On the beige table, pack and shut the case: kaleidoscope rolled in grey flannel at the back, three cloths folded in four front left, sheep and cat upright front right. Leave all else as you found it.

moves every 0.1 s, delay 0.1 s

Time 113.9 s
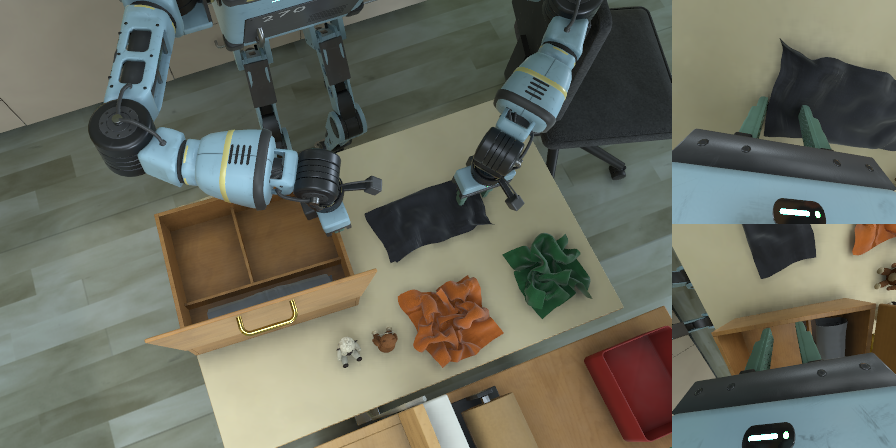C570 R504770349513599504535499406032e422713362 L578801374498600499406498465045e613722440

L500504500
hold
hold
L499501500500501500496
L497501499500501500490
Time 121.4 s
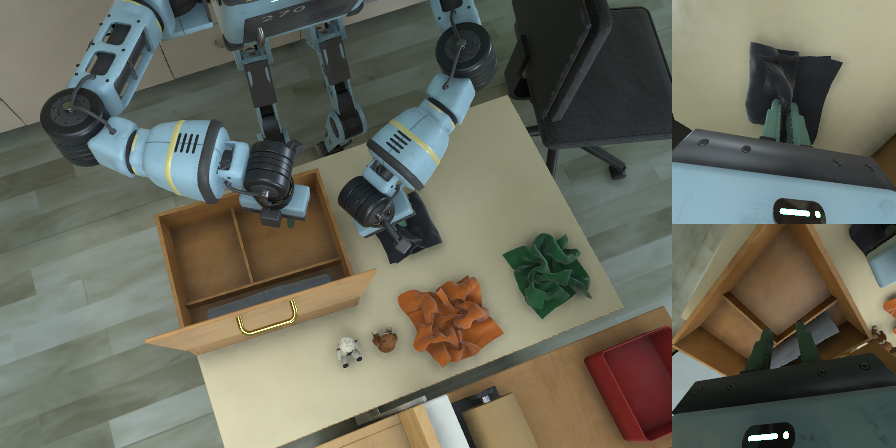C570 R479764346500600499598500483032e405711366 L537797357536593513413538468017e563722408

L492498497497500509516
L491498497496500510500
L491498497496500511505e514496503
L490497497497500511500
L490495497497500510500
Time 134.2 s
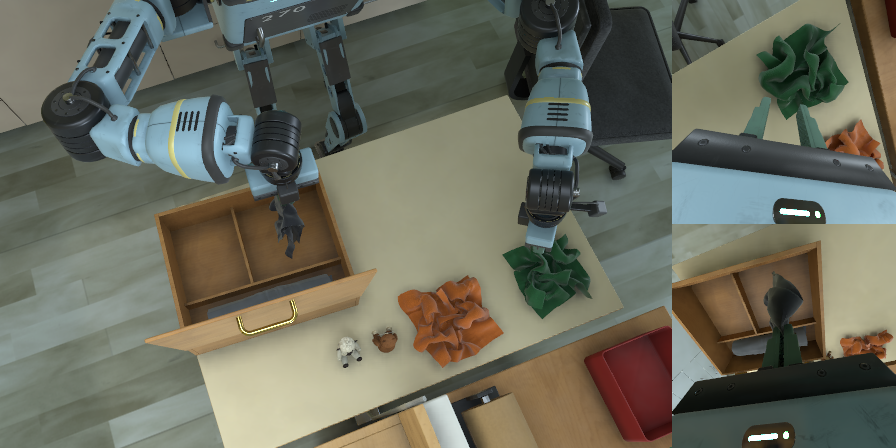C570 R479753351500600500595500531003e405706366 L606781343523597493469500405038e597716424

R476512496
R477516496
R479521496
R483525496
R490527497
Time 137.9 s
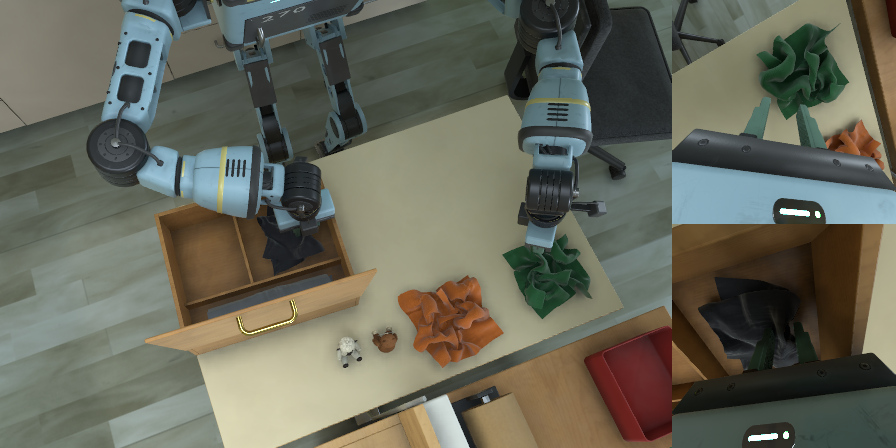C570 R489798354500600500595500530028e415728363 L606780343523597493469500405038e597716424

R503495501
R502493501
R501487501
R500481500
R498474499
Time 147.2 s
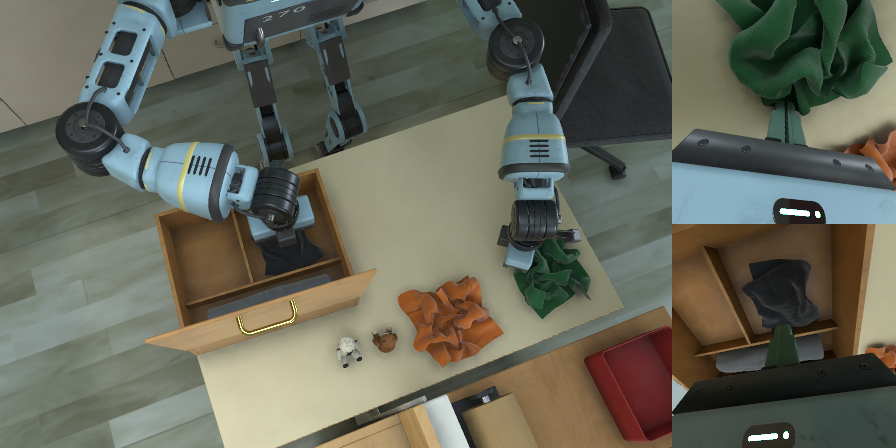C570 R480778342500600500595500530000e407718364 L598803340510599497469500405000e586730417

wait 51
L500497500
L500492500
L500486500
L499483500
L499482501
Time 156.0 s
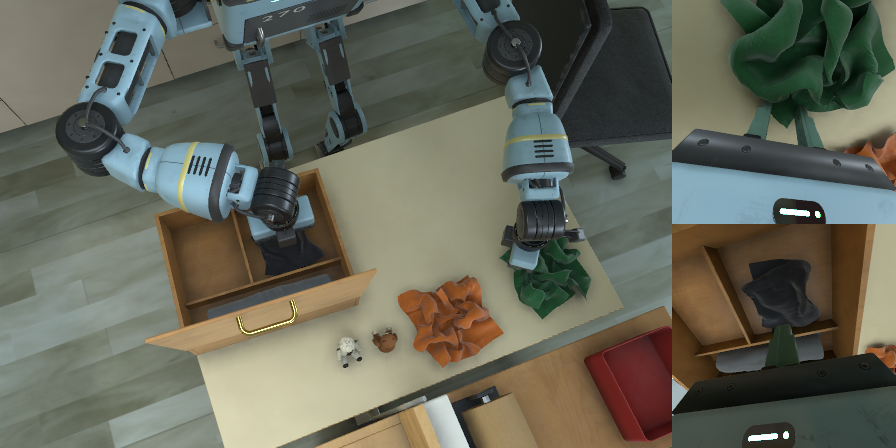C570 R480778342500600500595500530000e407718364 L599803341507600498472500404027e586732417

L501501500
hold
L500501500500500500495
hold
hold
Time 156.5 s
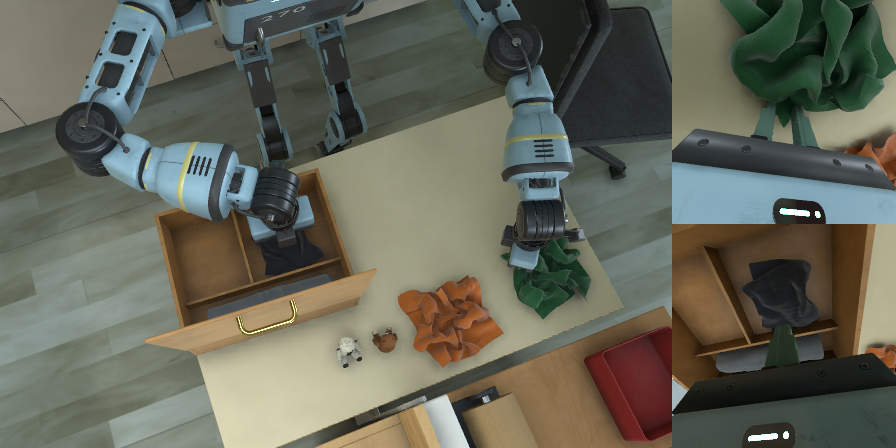C570 R480778342500600500595500530000e407718364 L599803341507600498472500404022e586732417

hold
L501501500501500500495
hold
hold
hold
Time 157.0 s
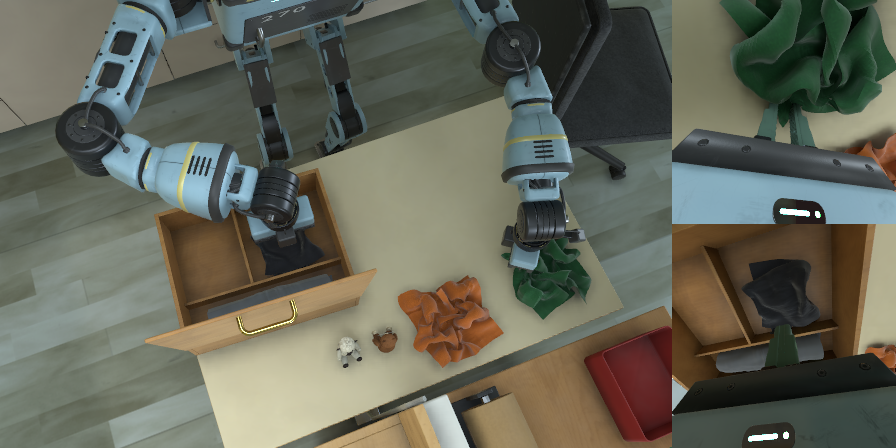C570 R480778342500600500595500530000e407718364 L600803341507600498472500404017e585732416

L500501501500499500495
hold
L500501500500500500500
hold
L500501500500500500496
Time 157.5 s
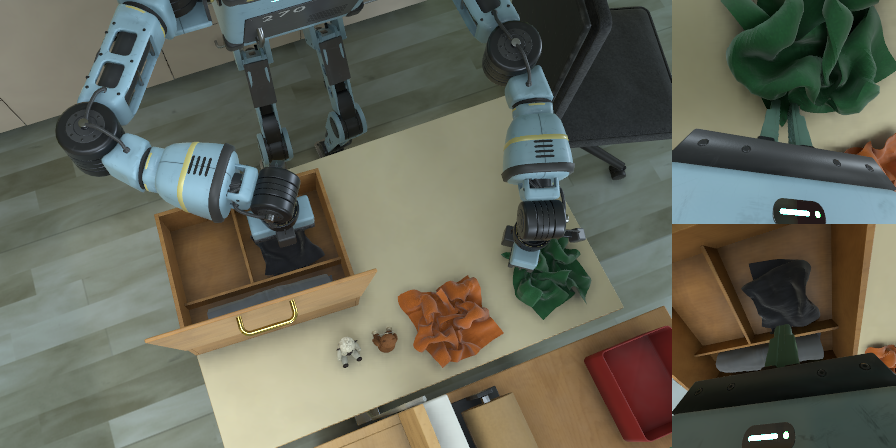C570 R480778342500600500595500530000e407718364 L600803341507600498473500404012e585732417

hold
hold
hold
L500501500500500500497
hold
L500501500500500500506
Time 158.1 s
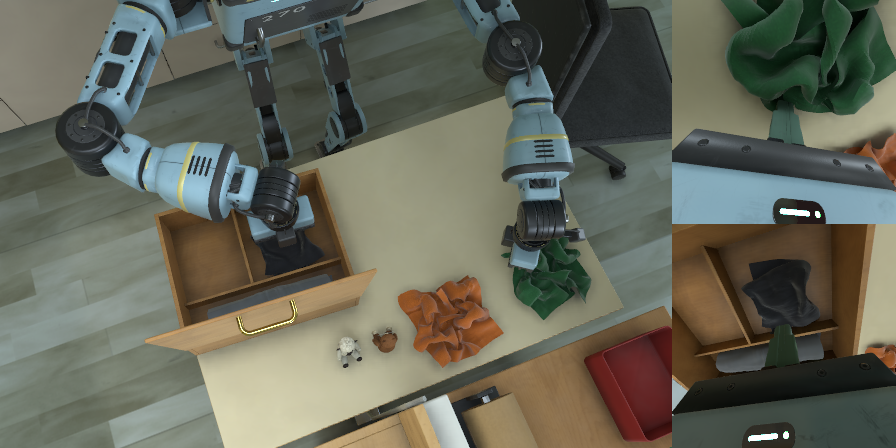C570 R480778342500600500595500530000e407718364 L600803341507600498473500404000e585732417

hold
hold
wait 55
R501494502501502499500 L500491500
R501488504503505498510 L500481501
R502482507505508497508 L500470501500500500495e511479504
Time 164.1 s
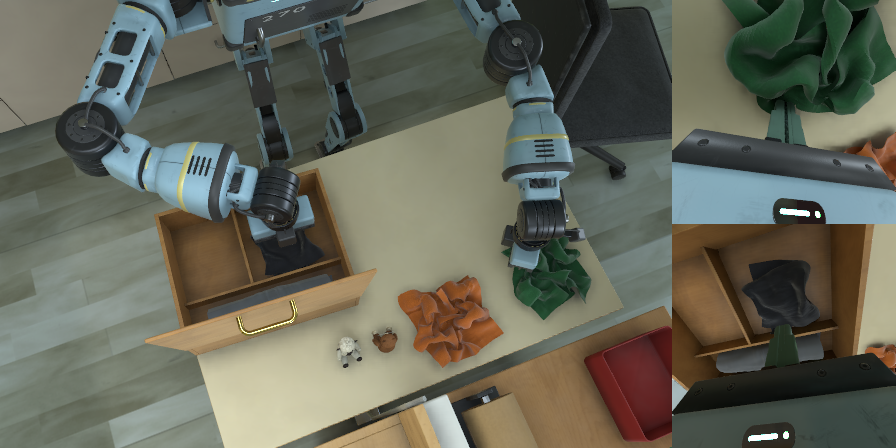C570 R480776342501600501596499528000e406718365 L599800341507600498473500404002e587729418

R503480509507510496510 L499466502e510476504
R504480509508512495500 L499467503500502500500
R505482509508513495500 L498471504499503501500
R506484510508513495500 L498474505499504502500
R507484510508512495505 L498476506499504501500
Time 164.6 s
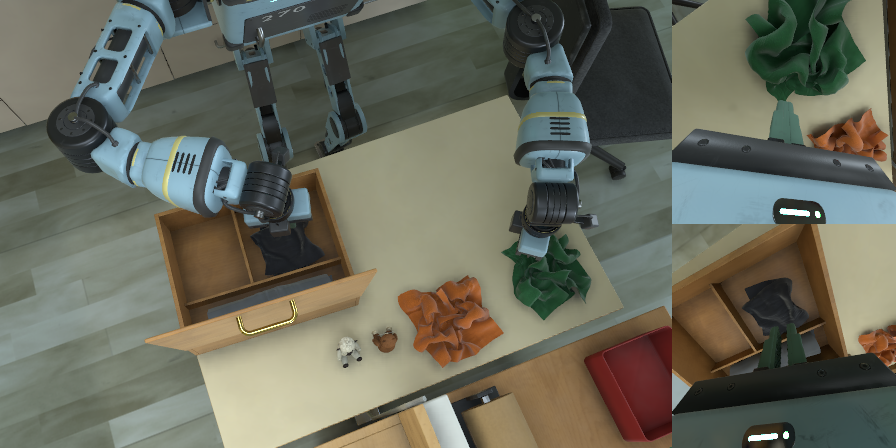C570 R482766347511599513599488506010e404716365 L599783342506600497469499405000e594718422

R507485510508512495500 L497477507499504501500
R508486509508513495503 L497478509499504501500
R509488509508513495500 L497478510500504502500
R509489510508512495503 L496478509500504502500
R510490510508512495500e496498502 L496477509499504501500e510485509
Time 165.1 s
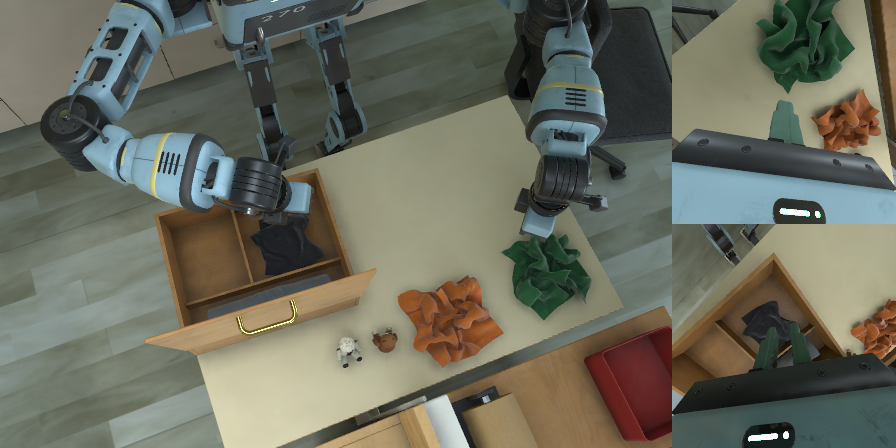C570 R487758352524594523596480480021e402716366 L597770347504600495462496408000e601712427

R511492509508512495503 L496476510499504501500e509483510
R511492509508512495500 L495474511501505501500
R512493509508513495500 L494473512502506500500
R513493510508513495500 L493470512501506500500
R514494510508512495505 L492470513501506500500
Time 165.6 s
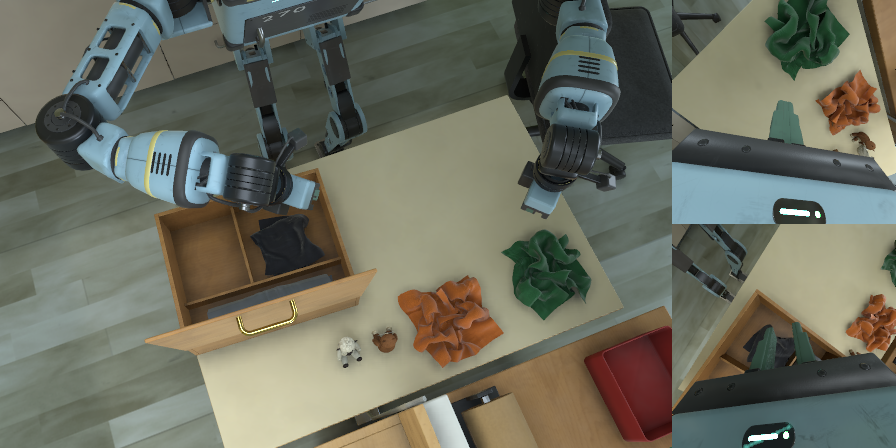C570 R493754358539587530586477454024e400717367 L594756353503600494453496412000e605703433

R516494510508512494500 L491470514501506500500
R517494510508512494503 L491471514501506500500
R516495510508513495500e498500501 L491471514502506500500
R517496509508513495500 L489471515502506501500
R517497508508512495500 L489471515501506501500
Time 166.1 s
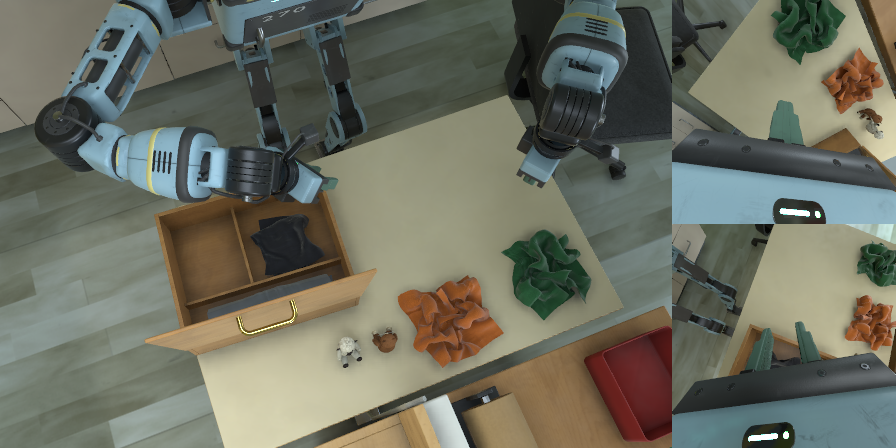C570 R502750363555578531570478432032e399718367 L589739361502600496443498418000e607696437

R517498508508512495504 L490474515501506500500e500485507
R518498508508513495500 L489474515501506500500
R517498508508513495500 L489474516501506500500
R518498508508512494500 L489474516502505500500
R518500507508512495500e500500500 L488476516502505501500
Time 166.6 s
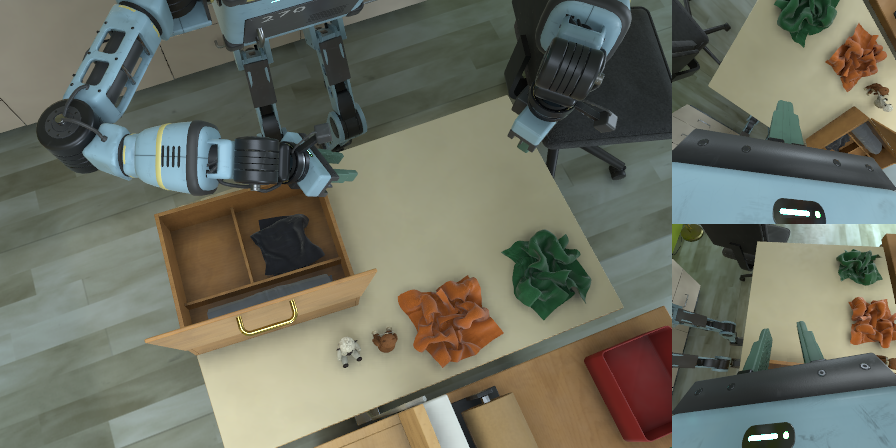C570 R512749368569568527549484414036e399721367 L583724370502600497434499425000e607689442

R518500507508512495500 L486477516501506501500
R519499507508513495503 L486476517501506500500
R520501507508513495500 L486477517501505500500
R519501506507512495500 L486478516501505501500
R515501504506510496500 L489482514501505501500
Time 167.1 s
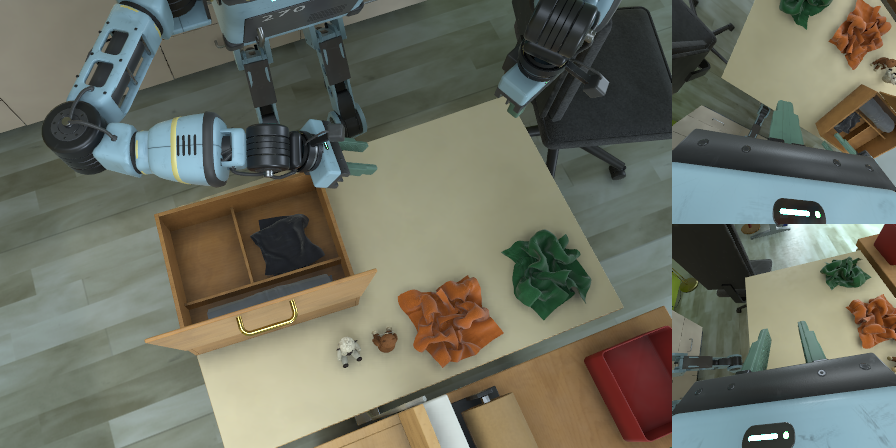C570 R522749372580557519526495404039e402721366 L575711379501600499426500432000e606683445

R511501503504507497500 L492488510501503500500
R506500502502504498500 L495494505
L498498501
L500500500
hold
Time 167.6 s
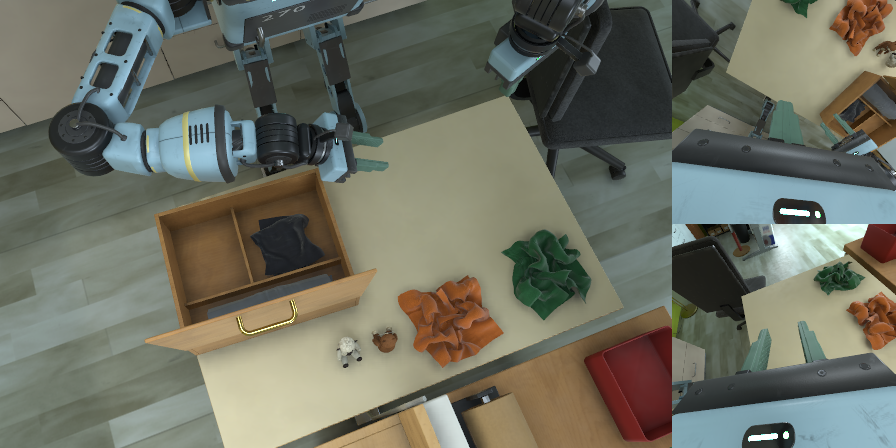C570 R526749373584553514517499402039e404721365 L572707382501600500424500435000e606682445

L501502499500501500510
L503509496500502500507e500501499
Re499497500 L506518491500502500505
L509529485500503500500
L512538481500505500510
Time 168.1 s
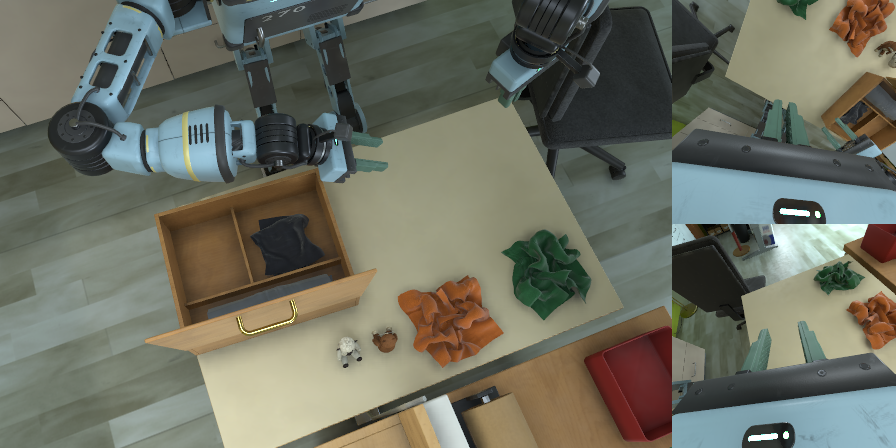C570 R526749373584553514518499402039e403720365 L575714379501600500422500438011e606685444

L513542480500505500500
L513541480500505500507
R500500500 L512541481500505500500e501518491
L512542481500505500507e500518491
L512541480500505500500e498519489
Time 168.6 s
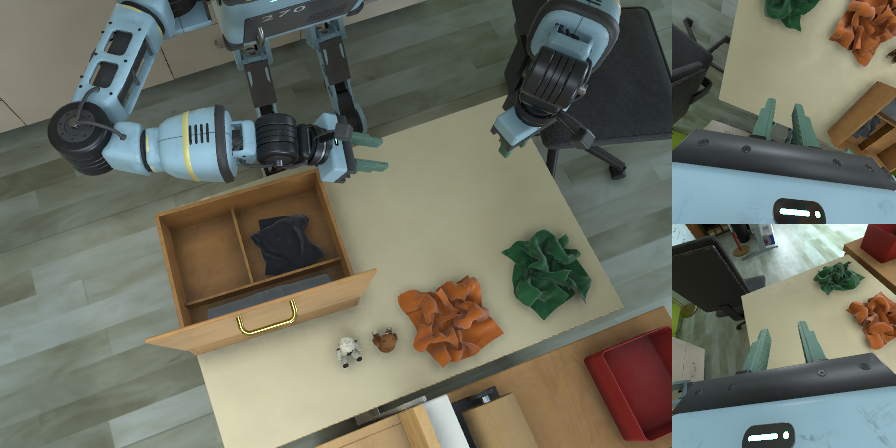C570 R526749373584553514518499402039e403720365 L582737368500600500416501446032e608696439

L512541480500505500507e497519489
L512540481499505499500
L512542482500505499506
L511542481500505500500
L512541481500504499506
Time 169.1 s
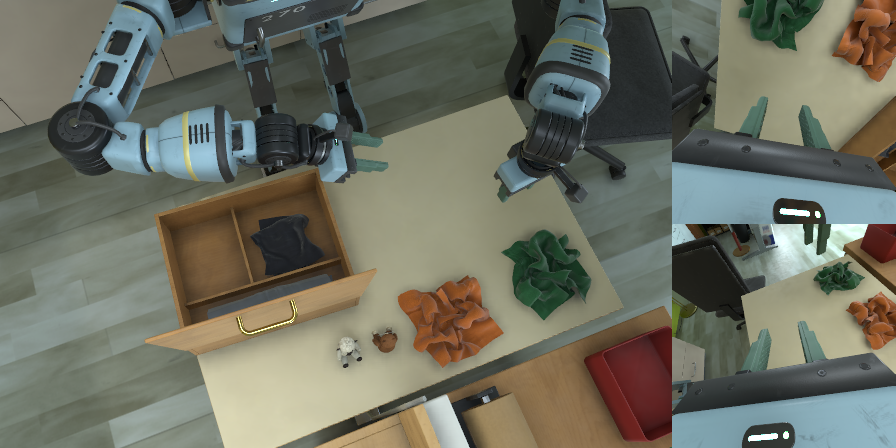C570 R526749373584553514518499402039e403720365 L589760357501600501411501454045e605708432

L511541481500505499500
L511541482500505499504e486520485
L511542482500504499500e483520485
L510542482
L508544484499501500500
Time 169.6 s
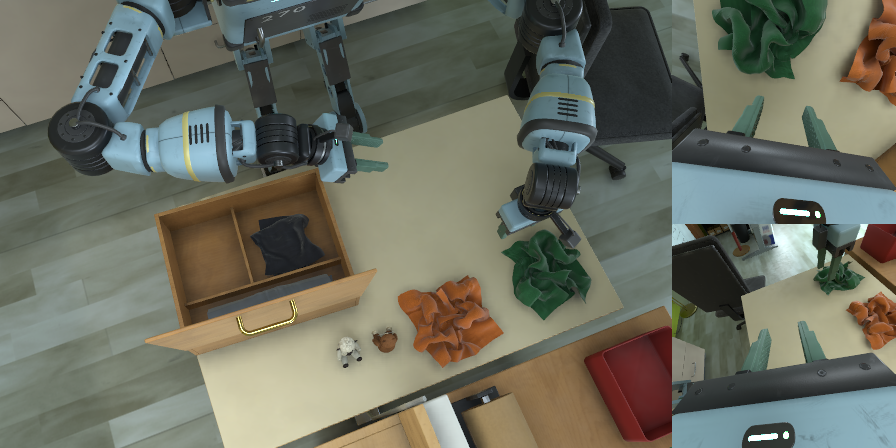C570 R526749373584553514518499402039e403720365 L595784347502600501408502460055e596720423

L506542487
L504534493
L501526498
L500517500
L500509499
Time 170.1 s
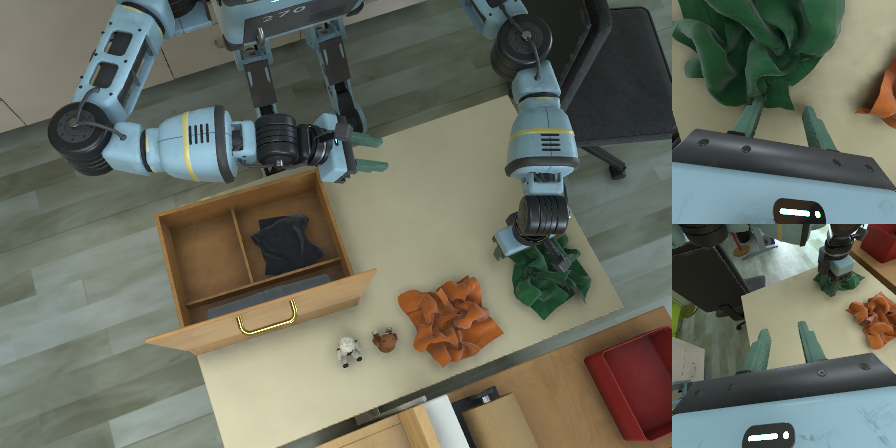C570 R526749373584553514518499402039e403720365 L597801343502600501408502461055e588731418

L500505500
L500505500
hold
hold
hold
L501501500500500500495
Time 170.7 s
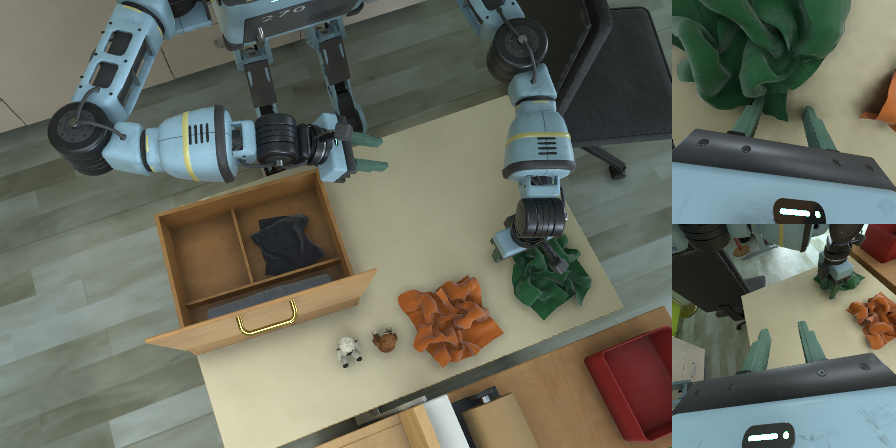C570 R526749373584553514518499402039e403720365 L597803343502600500408502461055e588732418

L503501501500500500489
L504501502
L503501502500500500494
L504501501
L503501501500500500494
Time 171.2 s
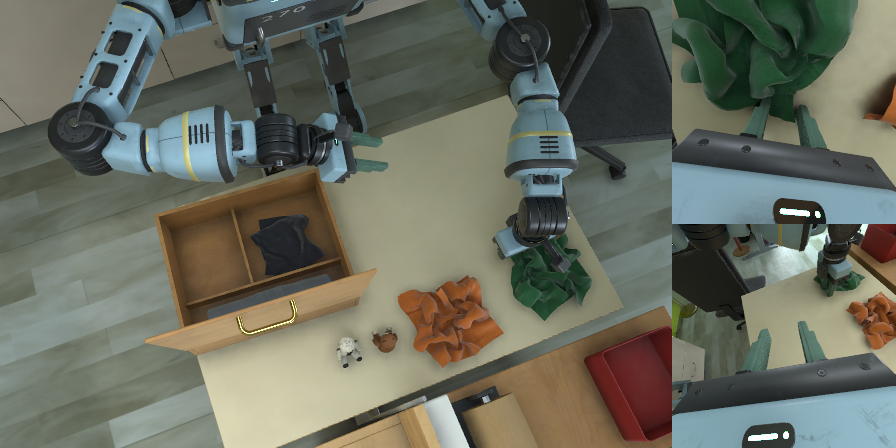C570 R526749373584553514518499402039e403720365 L598803344502600500408502461038e589732419

L503501502
L503501502500500500493
L504501501
L503501501500500501495
L503501501
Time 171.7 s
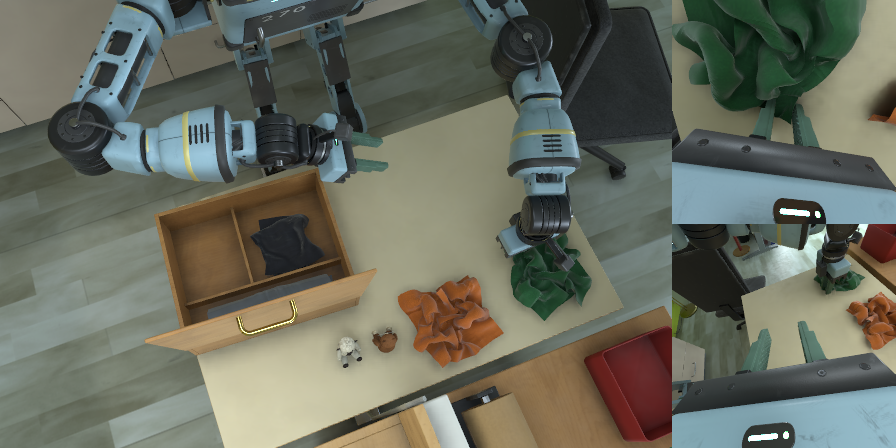C570 R526749373584553514518499402039e403720365 L600803345502600500408502460020e590732420

L503501502501501500493
L503501502
L503501501500500500496
L504501502
L504501502500500500495
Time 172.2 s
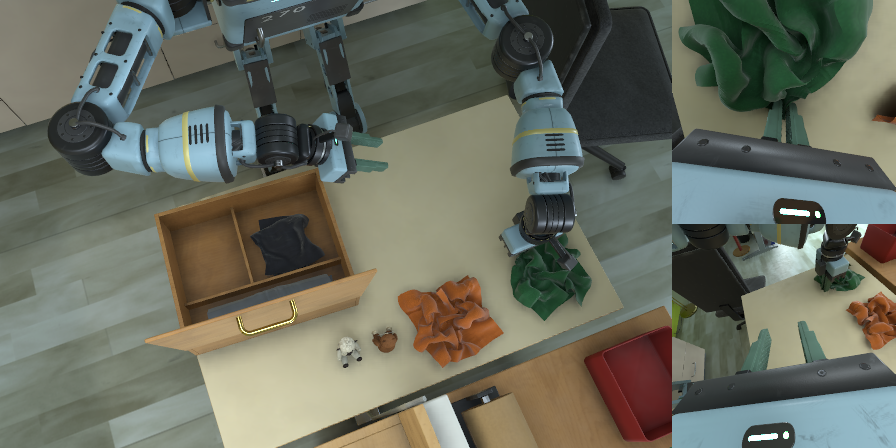C570 R526749373584553514518499402039e403720365 L601803345502600501408502461007e591732420

hold
L502501501
hold
hold
hold
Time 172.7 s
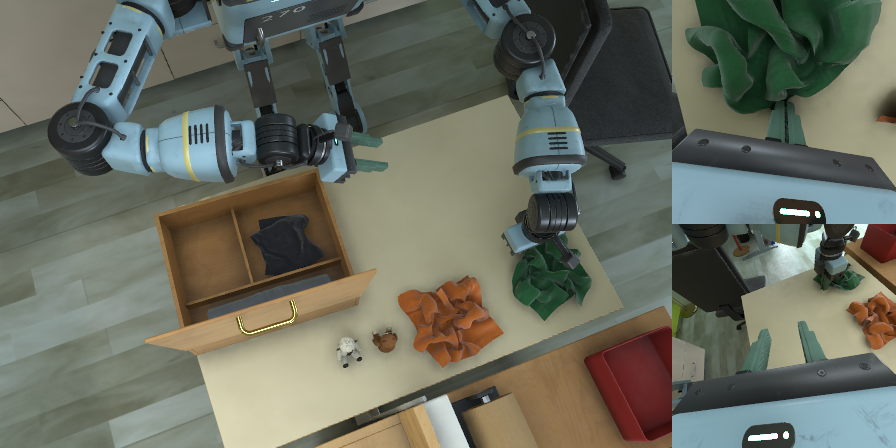C570 R526749373584553514518499402039e403720365 L602802346502600500408502461002e591732420

L500493500
L500484500e505487501
L500473500
L500465501
L499462502500500501500
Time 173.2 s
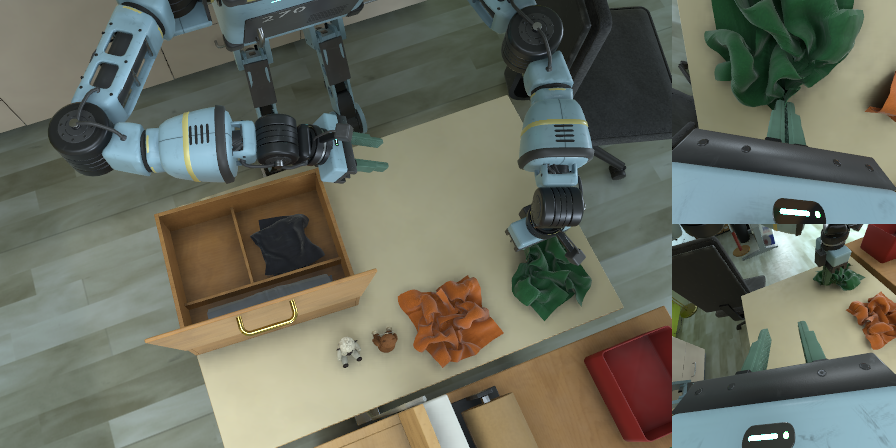C570 R526749373584553514518499402039e404720365 L603792346502600500408502461002e594725422

L498463503
L497463506
L496466507500500501500
L498479505
L499493502
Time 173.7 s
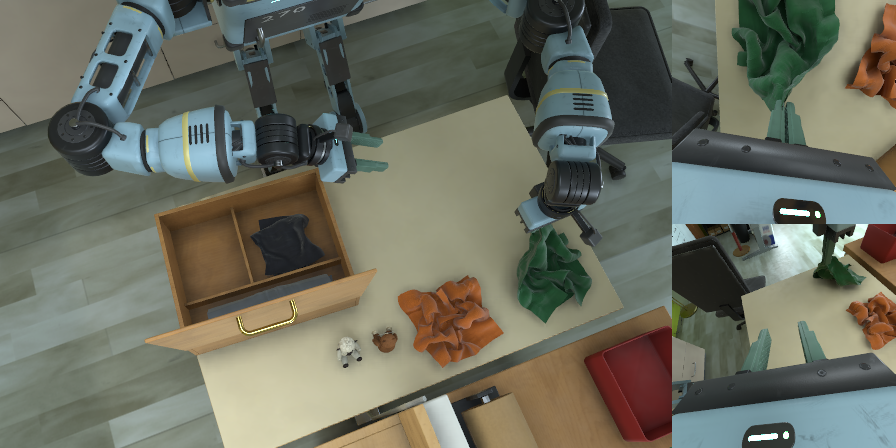C570 R526749373584553514518499402039e403720365 L601774349501600500408501461002e600716426

hold
hold
L497485504500501500500e503488503
L495470509
L494464511500502501500
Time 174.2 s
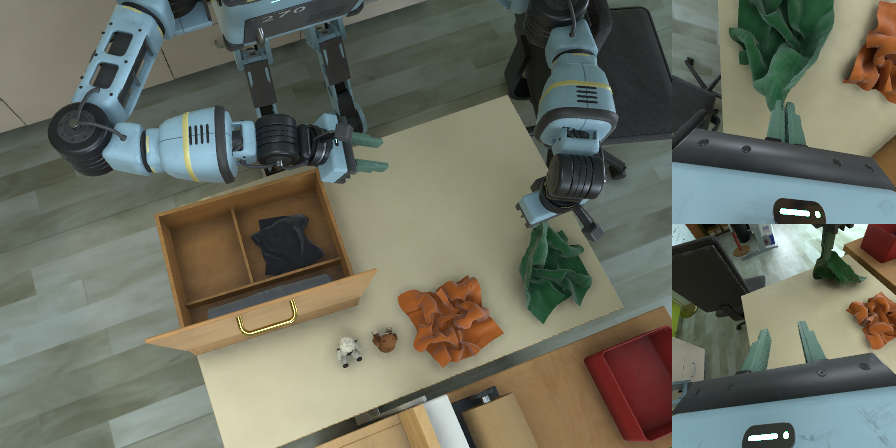C570 R526749373584553514518499402039e403720365 L600767350501600500407501462002e601711428

L493466511500504501500
L491466512500505500500
L490466513501505500500
Re499500500 L488467514501505500500e504482509
L487467515500505500500e504480509
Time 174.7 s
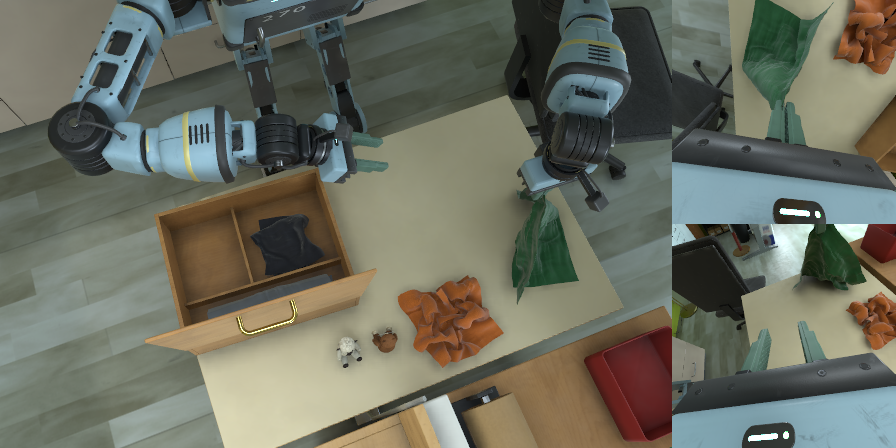C570 R526749373584553514518499402039e403720365 L595748357501600500404501471002e605702433

L486468515500505501500
L486469516501505501500
L486470517501505500500
L486470516500506500500
L485471517500506501500
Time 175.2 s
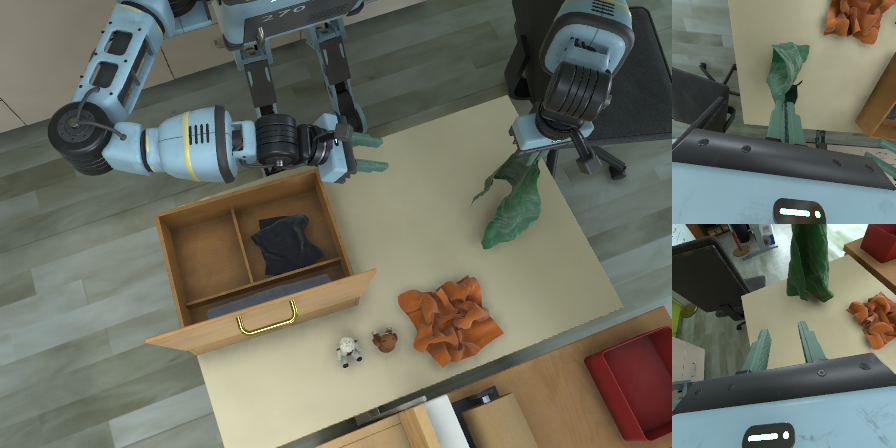C570 R526749373584553514518499402039e403720365 L587730366501600500402501481002e607694439

L485472518500506500500e501485510
L484472519501507500500e499484509
L482472519501507500500e498485508
L481472520500507500500e497480509
L482475520500507501500e498480512
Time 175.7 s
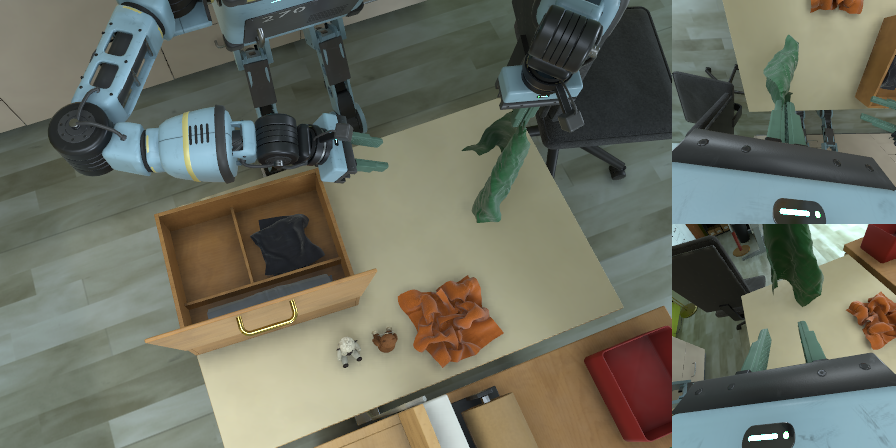C570 R526749373584553514518499402039e403720365 L577715377501600500400501494002e606685444

L486480517500506501500
L490487512501504500500
L495493506
hold
hold
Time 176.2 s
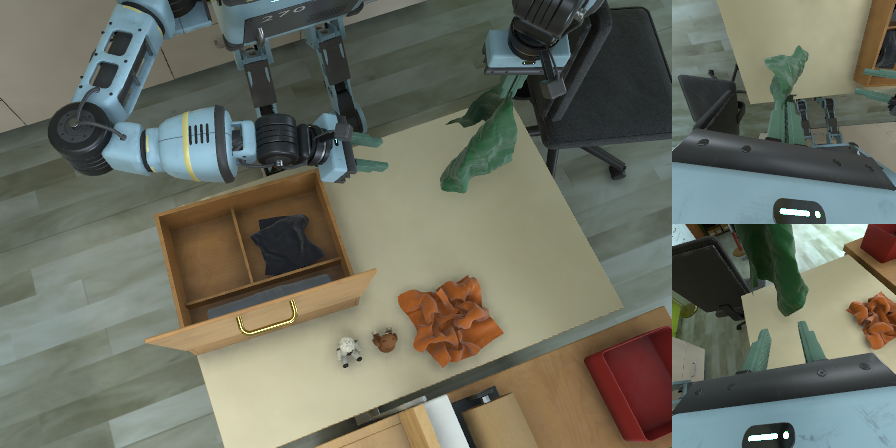C570 R526749373584553514518499402039e403720365 L572709383501600500400501500002e606681446

hold
hold
hold
hold
hold
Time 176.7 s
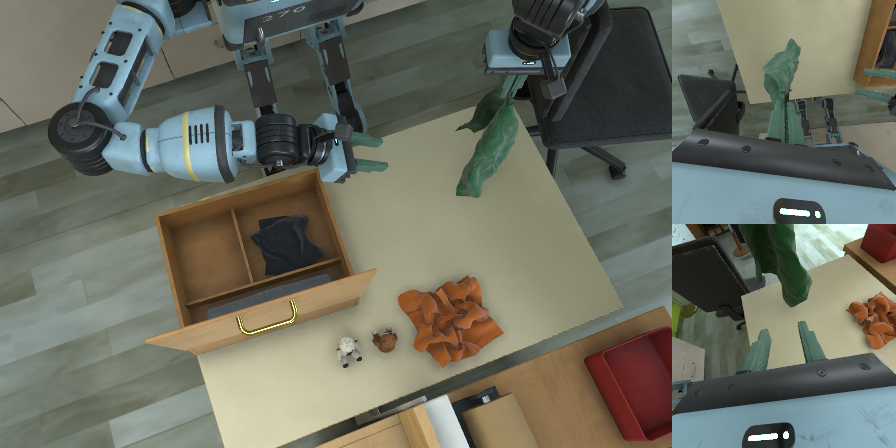C570 R526749373584553514518499402039e403720365 L572709382501600500400501500002e606681446

hold
hold
hold
hold
hold
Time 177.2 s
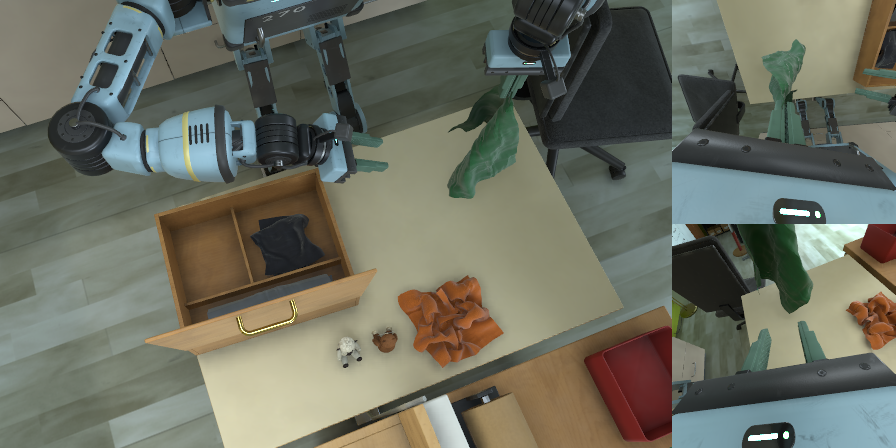C570 R526749373584553514518499402039e403720365 L572709382501600500400501500002e606681446

hold
hold
hold
hold
hold
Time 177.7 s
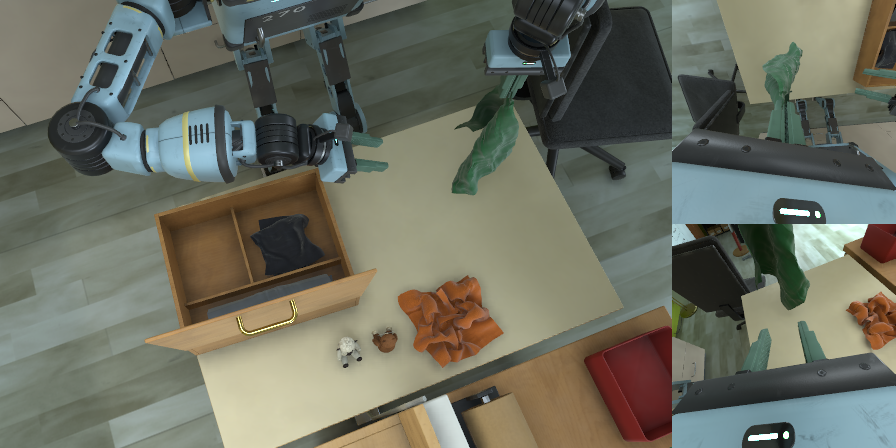C570 R526749373584553514518499402039e403720365 L572709382501600500400501500002e606681446

hold
hold
hold
hold
hold
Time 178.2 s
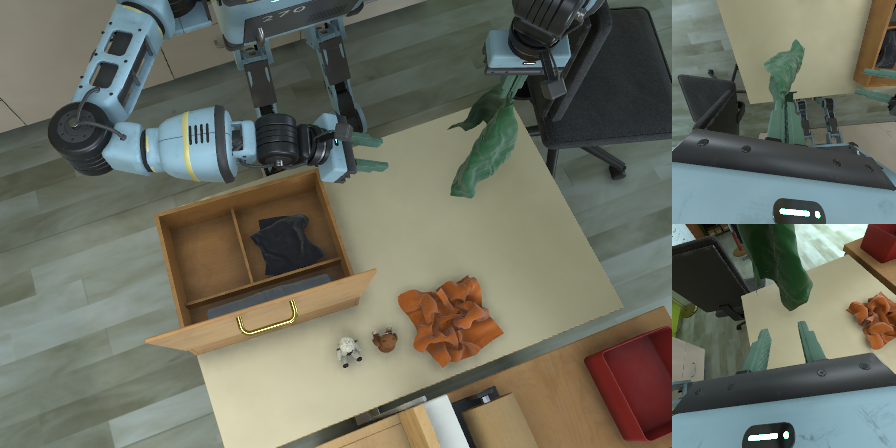C570 R526749373584553514518499402039e403720365 L573709382501600500400501500002e606681446

hold
hold
hold
hold
hold
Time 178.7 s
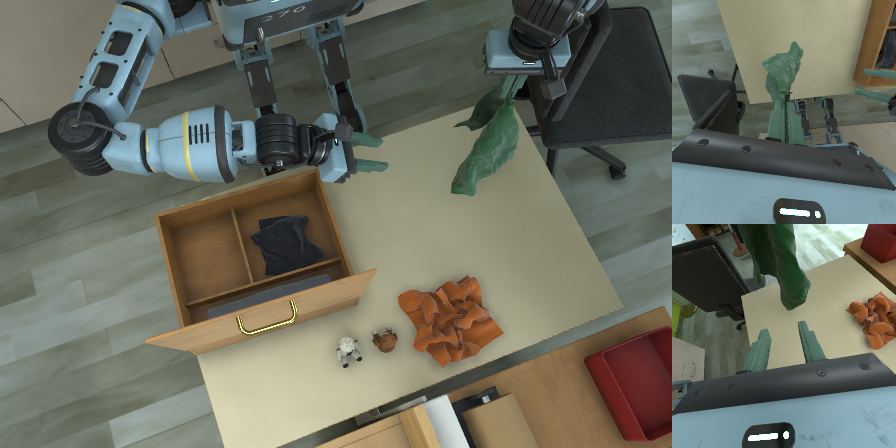C570 R526749373584553514518499402039e403720365 L573709382501600500400501500002e606681446

hold
hold
hold
hold
hold
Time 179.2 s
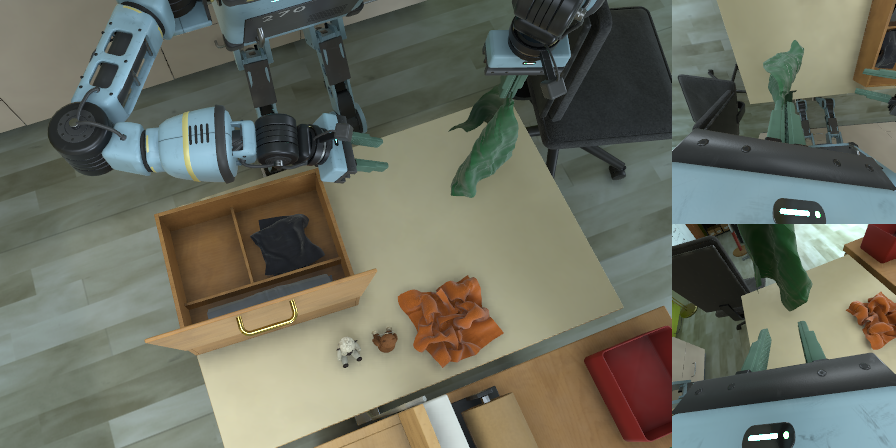C570 R526749373584553514518499402039e403720365 L573709382501600500400501500002e606681446

hold
hold
hold
hold
hold
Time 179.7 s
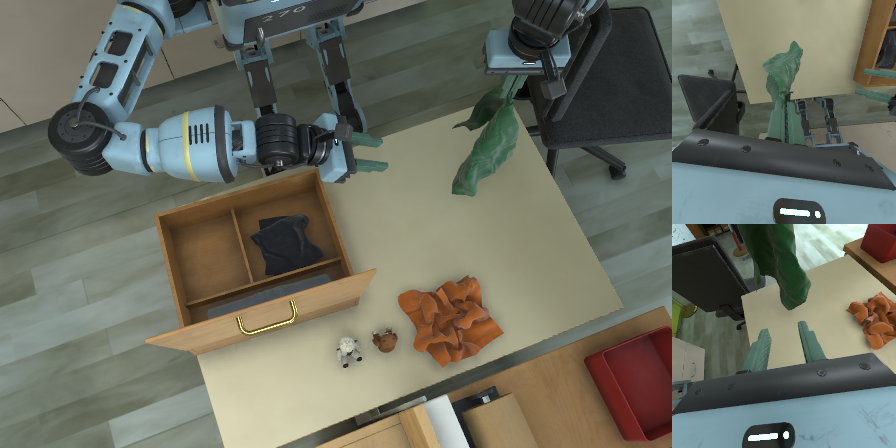C570 R526749373584553514518499402039e403720365 L573709382501600500400501500002e606681446

hold
hold
hold
hold
hold
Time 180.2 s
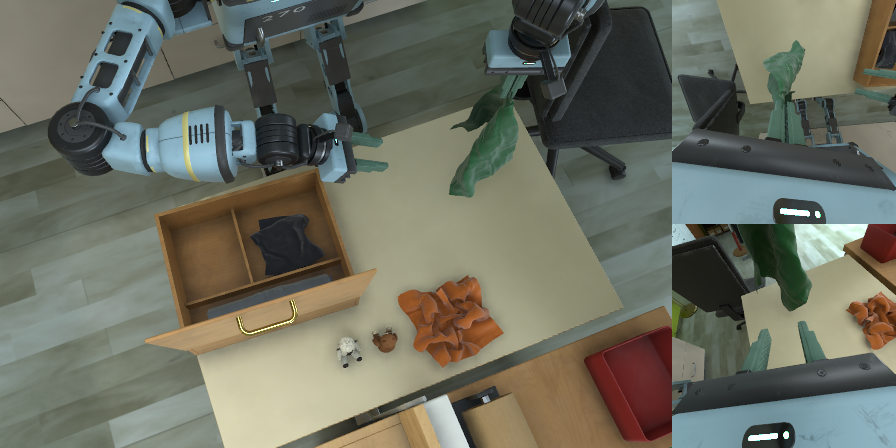C570 R526749373584553514518499402039e403720365 L573709382501600500400501500002e606681446

hold
hold
hold
hold
hold
R505502504501499499500
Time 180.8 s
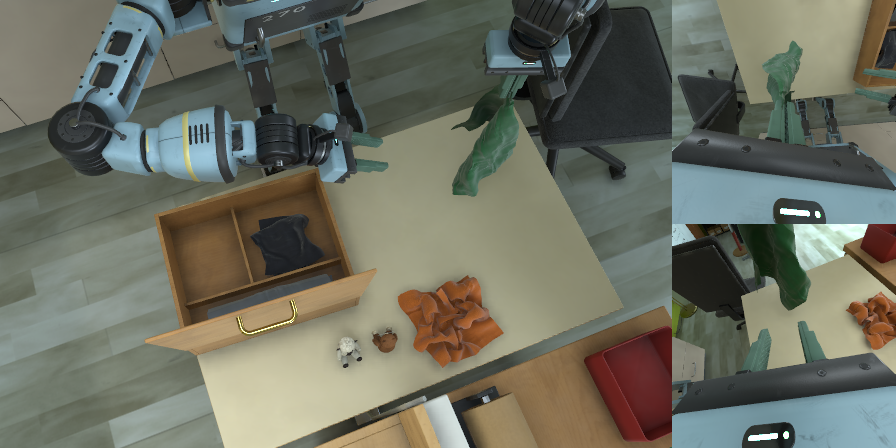C570 R526749373584553514518499402039e403720365 L573709382501600500400501500002e606681446

R512504509501498497500
R519506514501498495500
R524508518502497493497
R525509519502496492500e521513496
R526509517502497492500
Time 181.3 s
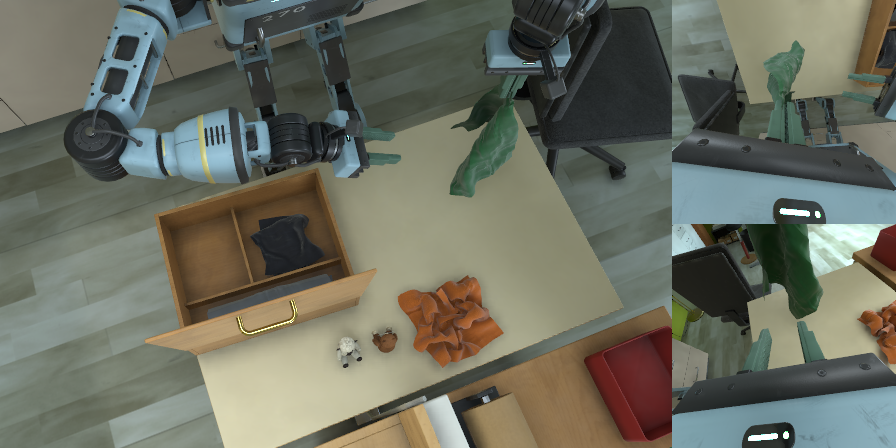C570 R535752380587545520522500402036e412726364 L573709383501600500400501500002e606681446

R527509516502497492500
R526509515502497493500
R527509513501497493500
R528509512501497493496
R528509512502497494500
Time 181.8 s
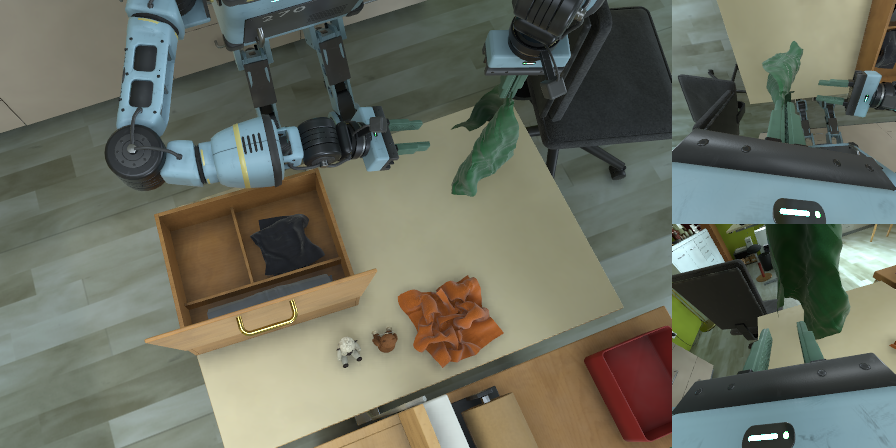C570 R550757388591532526528500404034e426736363 L572709382501600500400501500002e606681446

R528510512502497495500e527517504
R528510511501498496500
R528509509
R523506507500500499500
R516504505
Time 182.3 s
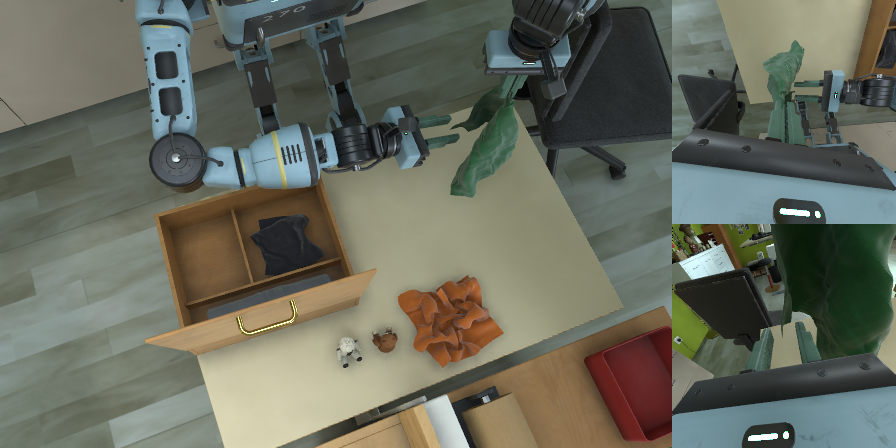C570 R565762395592525531532500405032e440743366 L573709382501600500400501500002e606681446

R508502502
hold
R500500499
hold
R500500500500500500468
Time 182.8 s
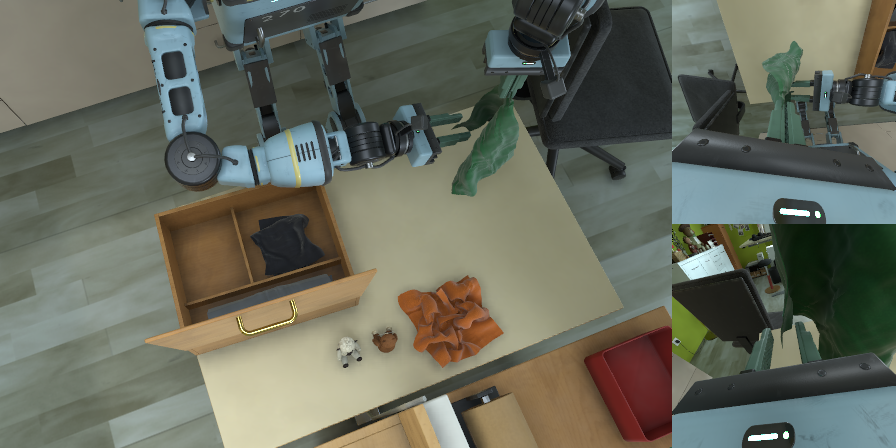C570 R568763395592524530531499405032e442743367 L572709382501600500400501500002e606681446

hold
hold
hold
hold
hold
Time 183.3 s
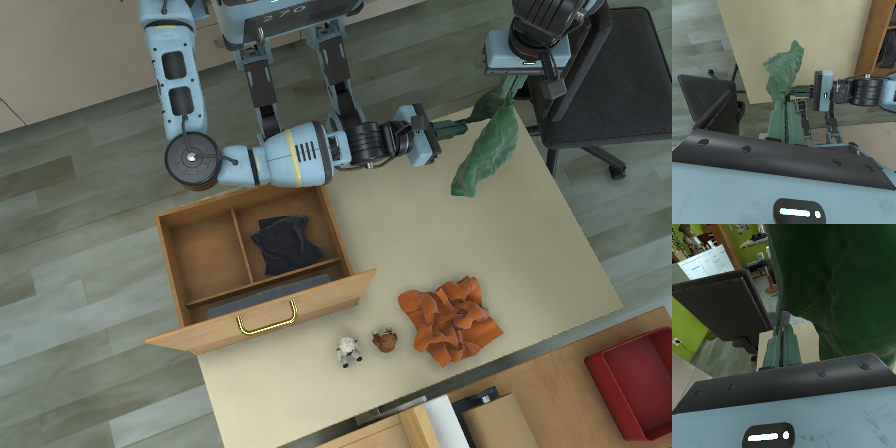C570 R568763396592524530531500405002e442743367 L573709382501600500400501500002e606681446

hold
hold
hold
hold
hold
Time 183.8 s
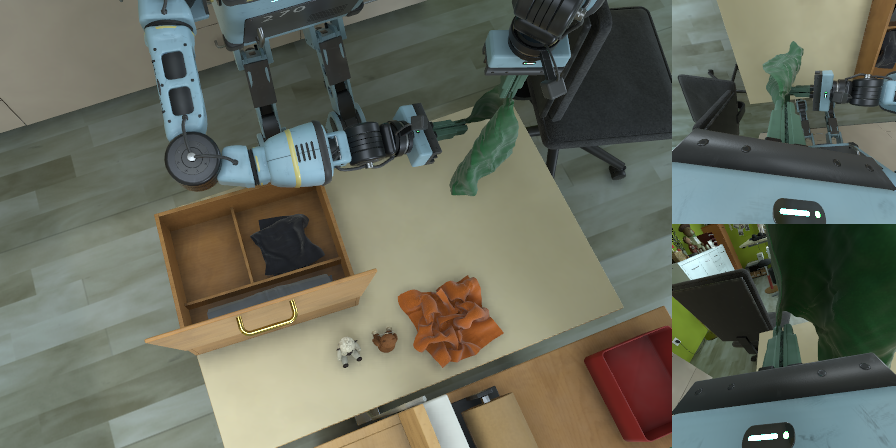C570 R568763396592524530531500405002e442743367 L573709382501600500400501500002e606681446

hold
hold
hold
hold
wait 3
R496498501500500502500 L500498503500497500500
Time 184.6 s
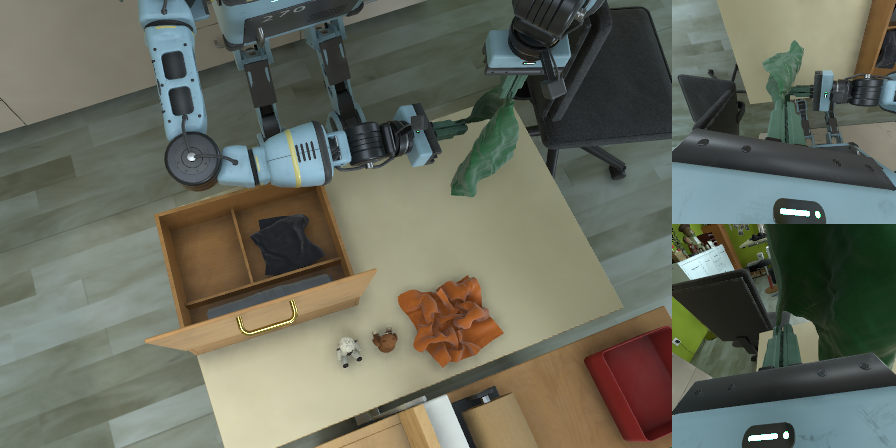C570 R568763396592524530531500405002e442743367 L573709382501600500400501500002e606681446

R490495503499500505500 L501496507501493500500
R484492504498499507500e491474492 L502494511502488500500
R480492505498499509500 L503493513502484500500
R479491506498499511500 L503493514502483500500
R479490506498499511500 L502495515503484500500
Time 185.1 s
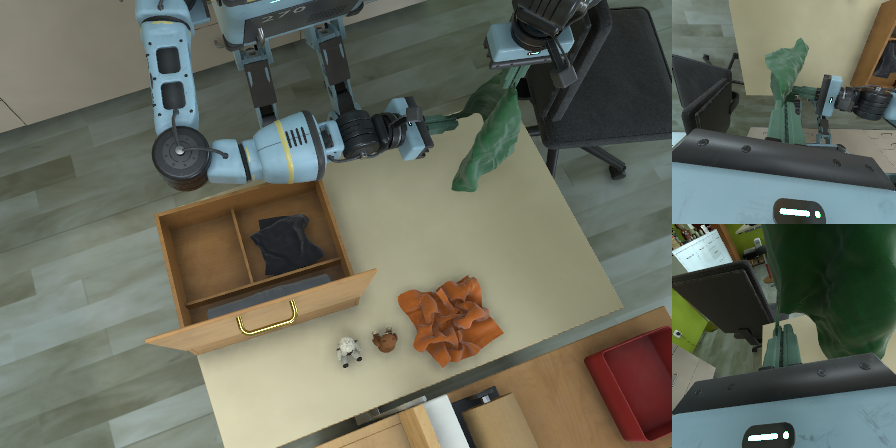C570 R561760397588536530532501405002e437731363 L573706388500600503402501479002e607680450

R480490506499498510500 L502497515503484500500e503494510
R480491506499498510500 L502498515502483500500
R479491506498498511500 L501498516502483500500
R480491506498499511500 L501500516503483500500
R481490506498499510500 L501501515503483500500
